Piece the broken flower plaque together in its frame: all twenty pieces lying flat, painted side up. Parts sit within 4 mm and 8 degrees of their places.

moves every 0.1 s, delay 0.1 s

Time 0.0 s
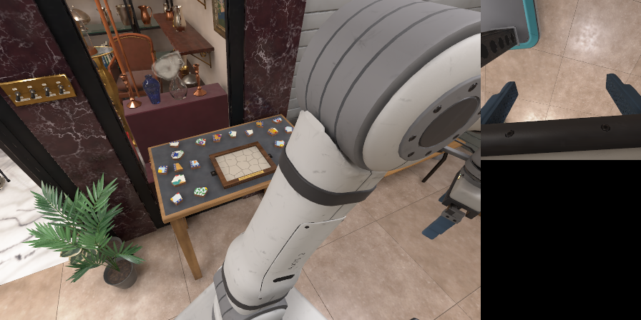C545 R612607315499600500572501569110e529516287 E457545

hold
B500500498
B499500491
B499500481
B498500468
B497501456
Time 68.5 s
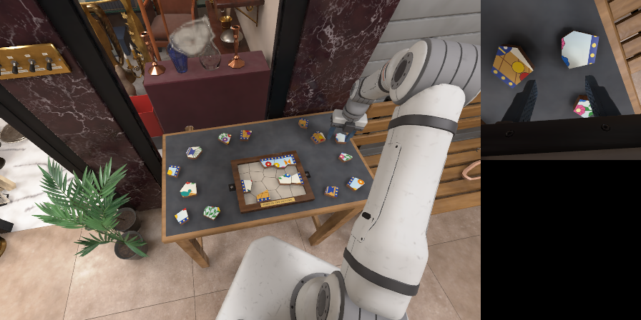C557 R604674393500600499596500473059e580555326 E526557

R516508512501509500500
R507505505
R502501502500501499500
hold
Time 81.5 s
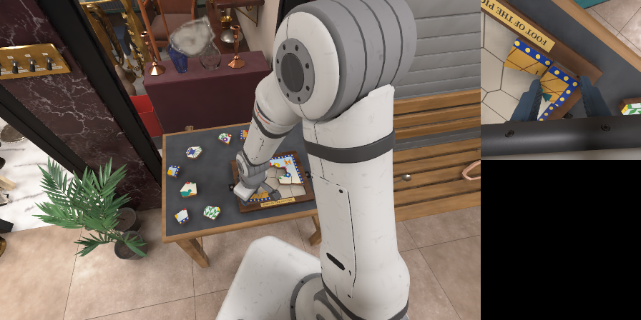C557 R512676326500600500438500422046e526529299 E526557

R500504501
R500503500
hold
hold
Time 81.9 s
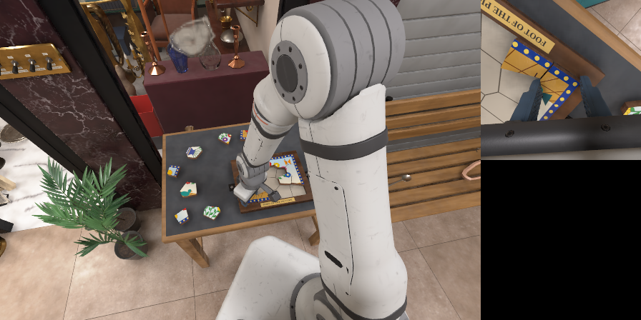C557 R512677326500600500438500422046e525530300 E526557

R500500500
hold
R500500500499500500510
R500500500499500500506
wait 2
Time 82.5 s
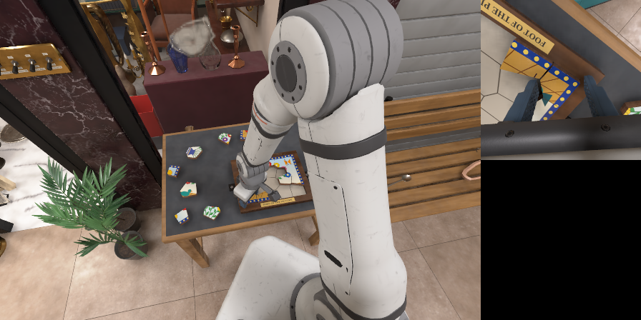C557 R512677326500600499438499422055e525530300 E526557

R500499500
R500494500
R500487500500499500509
R500484504
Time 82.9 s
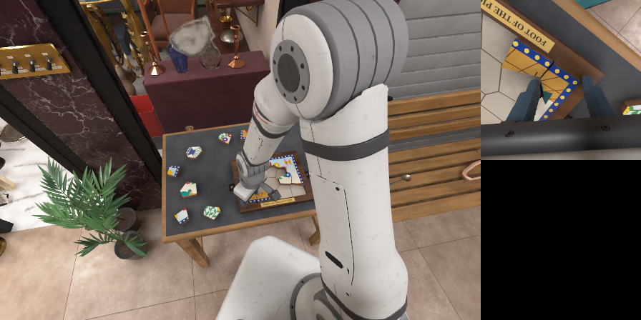C557 R512675326500600499438499421052e526528298 E526557

R500486511500498500500
R499491525500494500500
R498495539501491500500
R498498550500489500500
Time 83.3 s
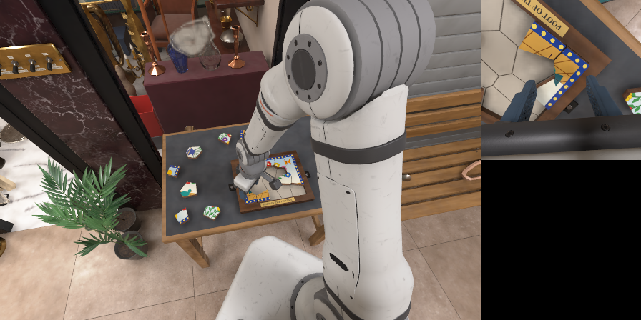C557 R511670336500600499444500417061e529528299 E526557

R499499556500487500500
R499499559500486500500
R498500559501486500500
R498500559501487500500
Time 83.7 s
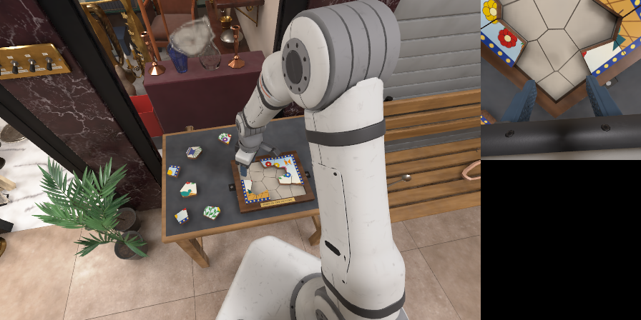C557 R510670360500600499462499408061e529536310 E526557

R498501559501487500500
R498504559501487500500
R498508558501487500500
R499510553501488500500
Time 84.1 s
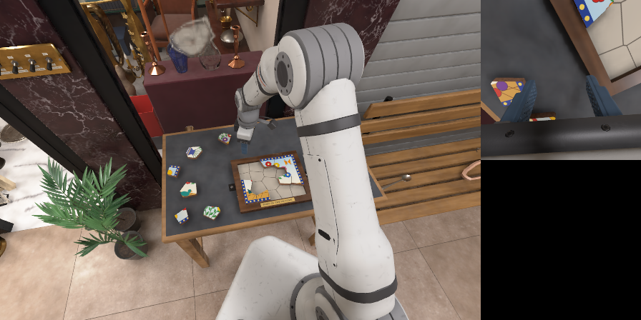C557 R509672385500600499480499402061e529548322 E526557

R499511546501489500500
R498509531501493500500
R499507517500496500500
R500503506
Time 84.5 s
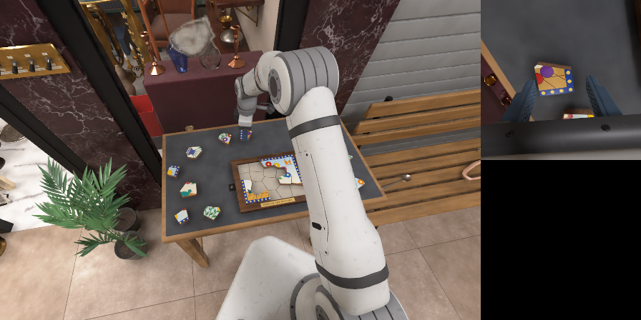C557 R508676399500600499491499400061e529559329 E526557

R500501502
hold
hold
R500504500
R500508501
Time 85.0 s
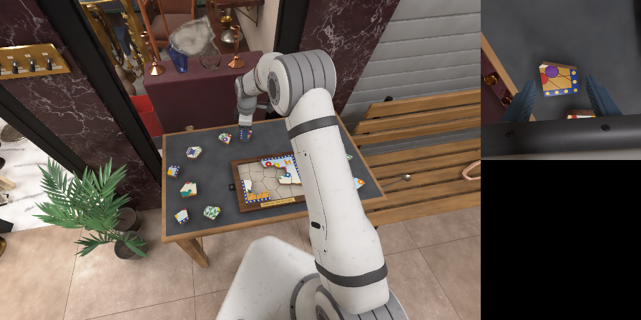C557 R508677400500600499492499400061e529560330 E526557

R500510501
R500508500
R500505500
R500503500501499500483
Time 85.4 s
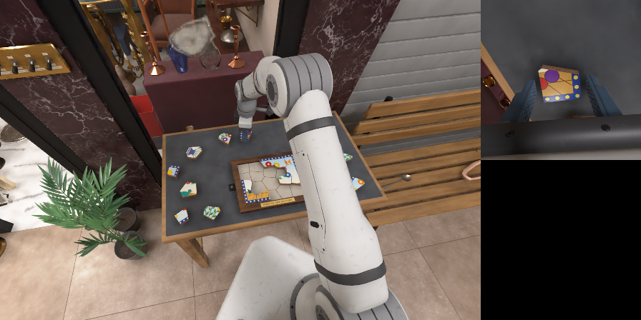C557 R508680400500600499492499400061e529562331 E526557

hold
R500500500500500500500
hold
hold
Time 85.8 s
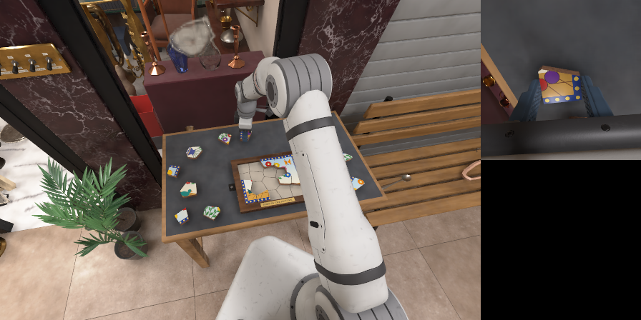C557 R508681400500600500492500400048e529562331 E526557

hold
R500498499500500500495
R500488499
R501477499
R503473497500498500500
R506477492500494500500
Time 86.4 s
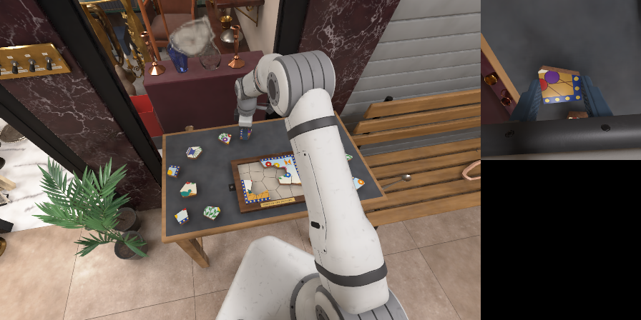C557 R509675400500600500492500400048e529557329 E526557

R512483482500485499500
R520489471500477499500
R527494463500470500500
R531498458499466500500
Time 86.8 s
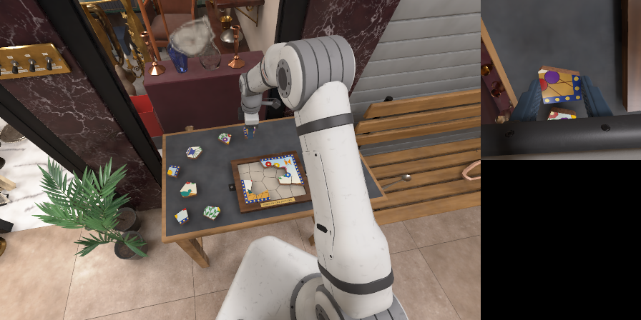C557 R515669391500600501517500402048e534546322 E526557

R532499455499464499500
R532500454499464499500
R533500454500463500500
R533500455500463500500
